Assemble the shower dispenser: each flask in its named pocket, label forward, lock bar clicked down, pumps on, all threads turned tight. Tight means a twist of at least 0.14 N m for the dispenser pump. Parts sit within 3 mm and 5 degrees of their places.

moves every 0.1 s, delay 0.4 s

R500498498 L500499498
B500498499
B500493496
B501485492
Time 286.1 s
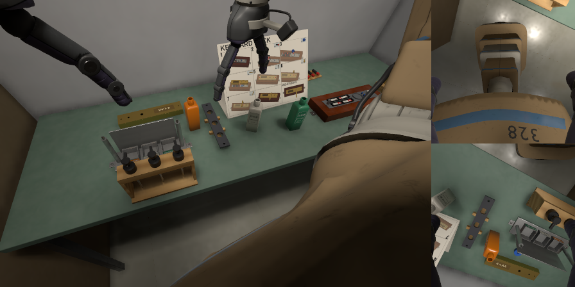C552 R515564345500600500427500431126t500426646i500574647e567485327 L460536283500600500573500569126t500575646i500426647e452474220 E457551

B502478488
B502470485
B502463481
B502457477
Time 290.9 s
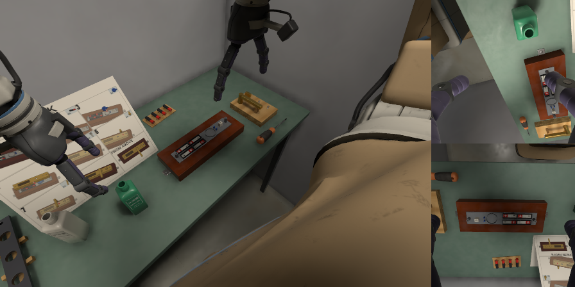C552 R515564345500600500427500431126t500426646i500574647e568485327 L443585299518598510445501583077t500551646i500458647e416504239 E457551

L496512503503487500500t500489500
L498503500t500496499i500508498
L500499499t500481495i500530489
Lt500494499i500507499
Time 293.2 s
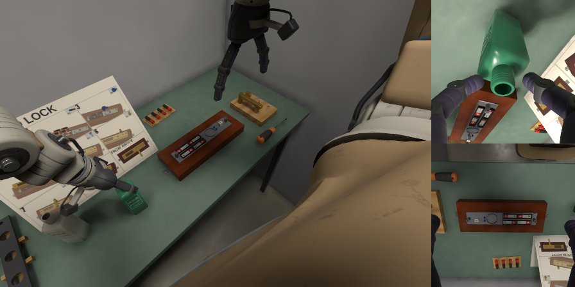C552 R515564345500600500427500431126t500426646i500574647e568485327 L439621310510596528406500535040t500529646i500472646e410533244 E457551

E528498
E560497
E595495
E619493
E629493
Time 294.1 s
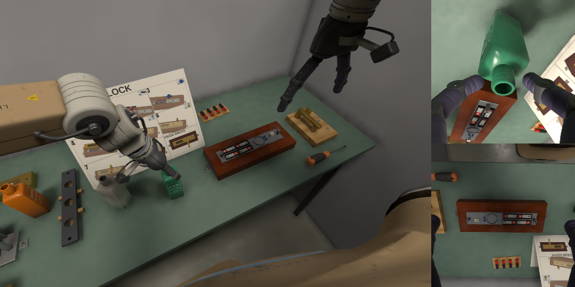C550 R558564330500600500407500464126t500426646i500574647e599485294 L474621327520596522426500568040t500529646i500472646e422533277 E479550

hold
hold
hold
hold
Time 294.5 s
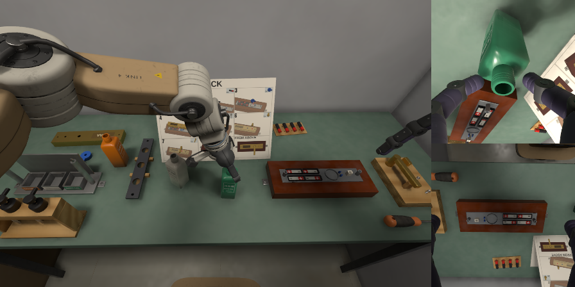C549 R592565301500600500400500502126t500426646i500574647e616486252 L512621330527596513458500591040t500529646i500472646e446533304 E502549

hold
Lt500495500i500505500
hold
Lt500495500
Lt500495500i500505500
Lt500495500i500505500
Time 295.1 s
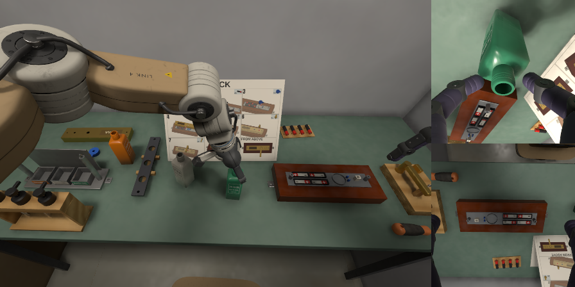C549 R593565299500600500400500505126t500426646i500574647e617486249 L515621329527596512460500592040t500529646i500472646e448533305 E503549

Lt500495500
Lt500495500i500505500
Lt500495500i500505500
Lt500497499i500505499
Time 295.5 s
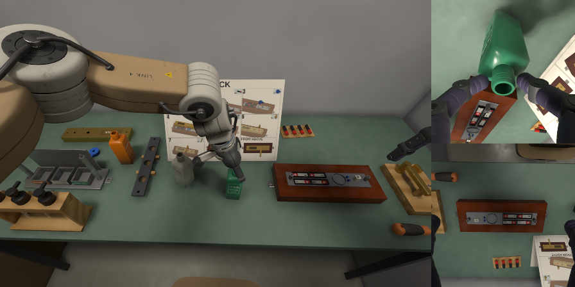C549 R593565299500600500400500505126t500426646i500574647e617486249 L515621329527596512460500592027t500521646i500478646e448533305 E503549

Lt500489495i500516493
Lt500482491i500527487
Lt500480490i500530484
L499496498t500480491i500530485
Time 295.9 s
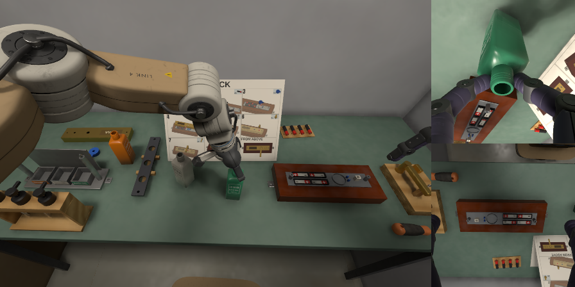C549 R593565299500600500400500505126t500426646i500574647e617486249 L515621329527596512460500592019t500517647i500481647e448533305 E503549

L499485498
L498472499
L496459498
L491453497
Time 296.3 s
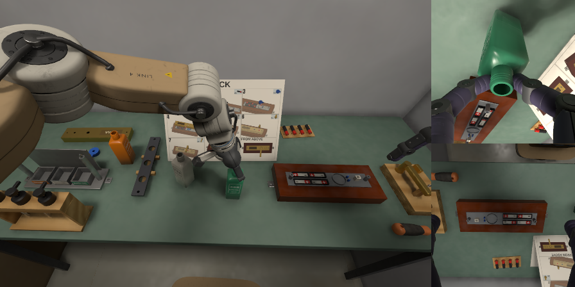C549 R593565299500600500400500505126t500426646i500574647e617486249 L515621329527596512460500592016t500515645i500483646e448533305 E503549

L479452495
L467456492499499500500
L456461489
L449464488500499500500
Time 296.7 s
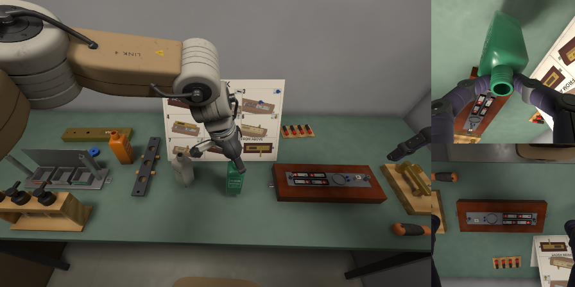C549 R593565299500600500400500505126t500426646i500574647e617486249 L514609329527595512460500592016t500515645i500483646e446527305 E503549

L446468488500499500500e448480490
L445470489e449482486
L442473492499499501500e448486482
L440478496
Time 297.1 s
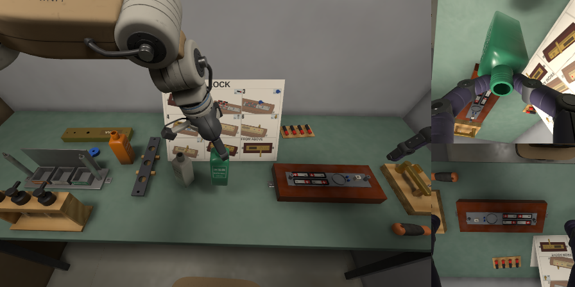C549 R593565299500600500400500505126t500426646i500574647e617486249 L500592326527595513459500591016t500515645i500483646e432516304 E503549

L440484501499499500500
L438488505499499500500e455495473
L436493508e459497472
L437496510500499501500e464503475
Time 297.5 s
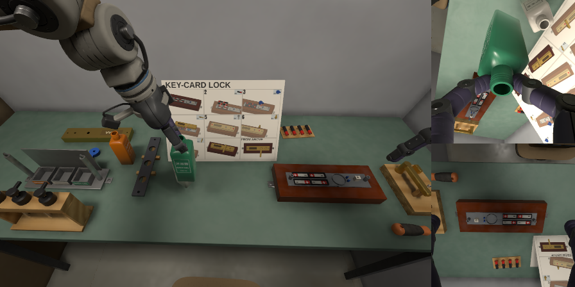C549 R593565299500600500400500505126t500426646i500574647e618486249 L478581323527595514457499590016t500515645i500483646e410509298 E503549

L440500512e472504478
L439500513500498501500e476502478
L440500513e481503481
L440500512e486502484
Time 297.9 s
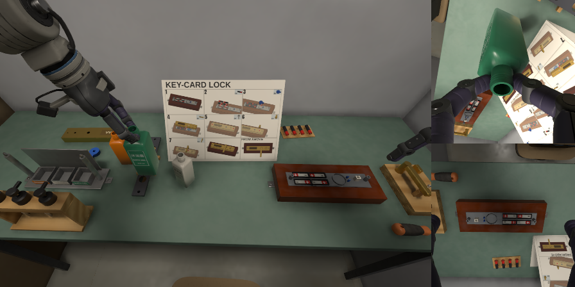C549 R594565299500600500400500505126t500426646i500574647e618486249 L453577325527595513456500590016t500515645i500483646e391508287 E503549

L441500513500499501500e491499488
L440500513e495499493
L440500513500498501500e499500498
L441501513e503500504
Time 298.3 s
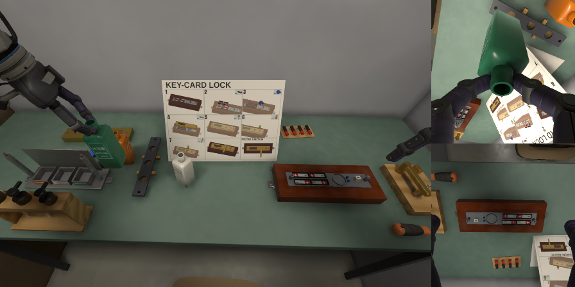C549 R594565299500600500400500505126t500426646i500574647e618486249 L428577331527595513455500589016t500515645i500483646e379510277 E503549

L442504513e508500510
L449510512
L465525508
L485539503501499502500
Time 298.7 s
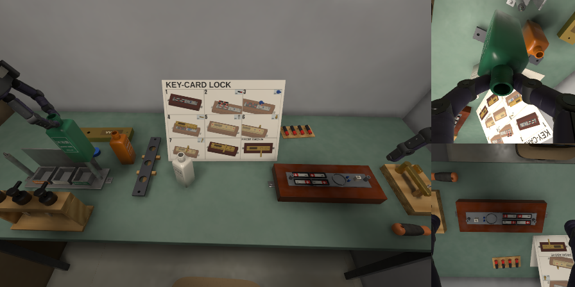C549 R594565299500600500400500505126t500426646i500574647e618486249 L403578337528595513453501588016t500515645i500483646e376510273 E503549

L497547500
L500547499e491530503
L501537499e495527505
L501526499
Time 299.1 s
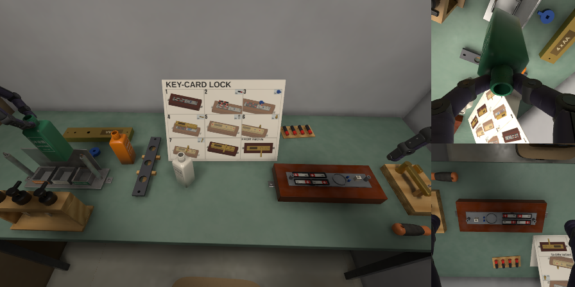C549 R594565299500600500400500505126t500426646i500574647e618486249 L385585341527595513453501588016t500515645i500483646e378512277 E503549

L502513499
hold
hold
hold
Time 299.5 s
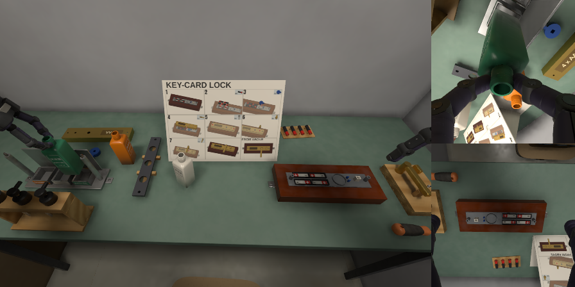C549 R594565299500600500400500505126t500426646i500574647e618486249 L384604341526596514452500588016t500515645i500483646e374523278 E503549

hold
hold
L502498499
L503498499
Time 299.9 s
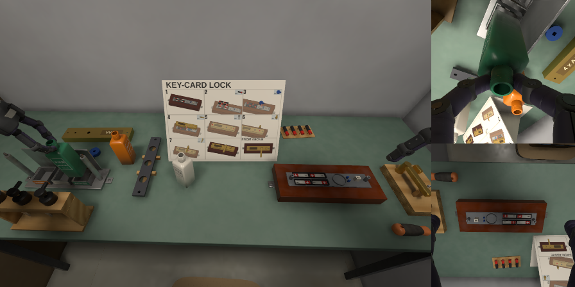C549 R594565299500600500400500505126t500426646i500574647e618486249 L385606341526596514452500588016t500515645i500483646e374526277 E503549

hold
hold
hold
L501507501499502500500
L501517503498504499500
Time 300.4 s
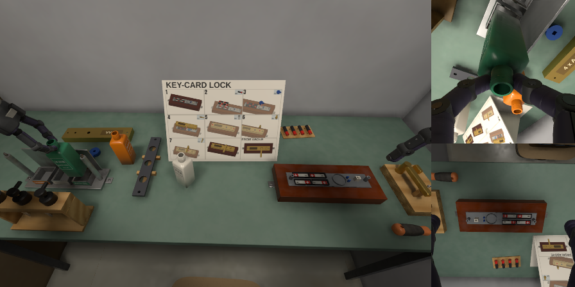C549 R594565299500600500400500505126t500426646i500574647e618486249 L385606341526596514452500588016t500515645i500483646e374526277 E503549

L501522502
L501520500e503516507
L501518498i500531484
L501517497
L501510498
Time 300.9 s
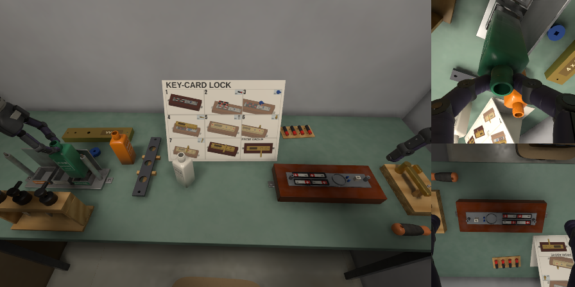C549 R594565299500600500400500505126t500426646i500574647e618486249 L385609342527596512455501589016t500515645i500483646e376527281 E503549

hold
hold
hold
Lt500490496i500516493
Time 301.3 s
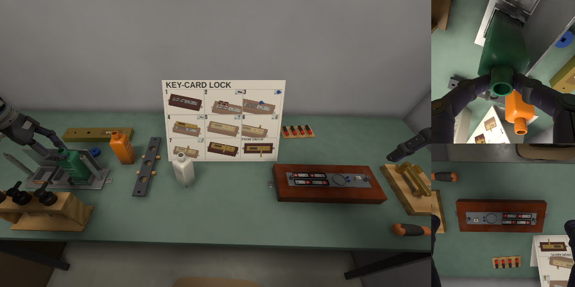C549 R594565299500600500400500505126t500426646i500574647e618486249 L385618342527596511455502590016t500515645i500483646e376533282 E503549

Lt500500499i500501500
Lt500502500i500498500
Lt500504500i500496500
Lt500511500i500490500
Lt500512500i500490500
Lt500508500i500493500
Lt500502500i500498500
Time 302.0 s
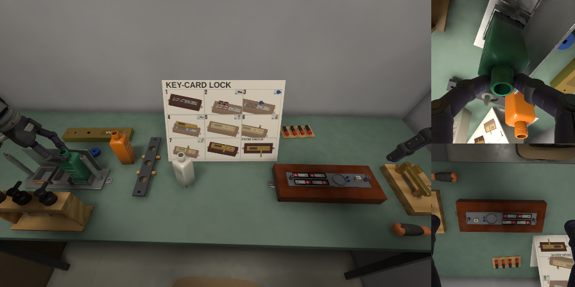C549 R594565299500600500400500505126t500426646i500574647e618486249 L385619342527596512455502589021t500518645i500481646e376533282 E503549

L501492498500501501500
L502480497
L514476496499500502500
L535481497499500503500
